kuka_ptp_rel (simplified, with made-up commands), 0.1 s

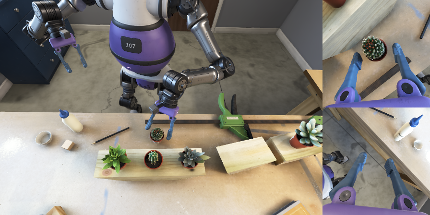R joints 53 43 -40 131 -112 91 22, 432 -137 1067, 39 42 -82, 73 -68 0, 49. L joints 38 44 -35 108 42 -78 -153, 576 270 955, 58 -12 -80, -20 -98 0, 80. Torso joints 266. Camera 830 340 1516, -54 -13 -83, -26 96 2

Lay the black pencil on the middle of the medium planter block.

L: PTP_REL {A1 0.03, A2 2.39, A3 1.40, A4 3.27, A5 3.19, A6 -1.52, A7 -0.61}
